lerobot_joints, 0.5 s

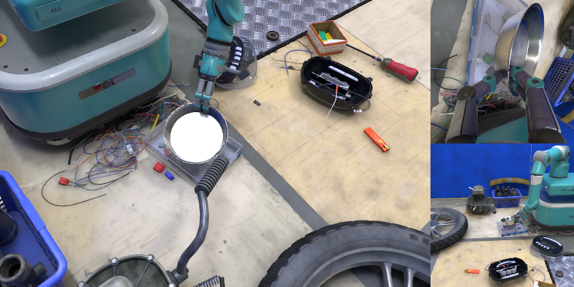R joints -50 82 91 -78 46 157, 372 167 107, 34 -49 -80, 46 -66 60, 0, tips 0 -6 121, 10 5 124, -10 7 123. Torso joints 25. Camera 800 -178 760, -41 38 -83, 61 79 6
{"j1.pos": -50.0, "j2.pos": 82.1, "j3.pos": 90.7, "j4.pos": -78.0, "j5.pos": 45.6, "j6.pos": 157.2, "grip.pos": 0, "thumb_x.pos": 0.0, "thumb_y.pos": -5.5, "thumb_z.pos": 120.5, "index_x.pos": 9.7, "index_y.pos": 5.3, "index_z.pos": 124.0, "middle_x.pos": -9.7, "middle_y.pos": 6.8, "middle_z.pos": 123.4, "t1.pos": 24.7}

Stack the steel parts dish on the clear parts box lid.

{"j1.pos": -47.9, "j2.pos": 84.7, "j3.pos": 89.8, "j4.pos": -77.6, "j5.pos": 37.7, "j6.pos": 160.5, "grip.pos": 0, "thumb_x.pos": 0.0, "thumb_y.pos": 17.3, "thumb_z.pos": 106.6, "index_x.pos": 9.7, "index_y.pos": -20.2, "index_z.pos": 108.0, "middle_x.pos": -9.7, "middle_y.pos": -15.9, "middle_z.pos": 109.6, "t1.pos": 24.7}
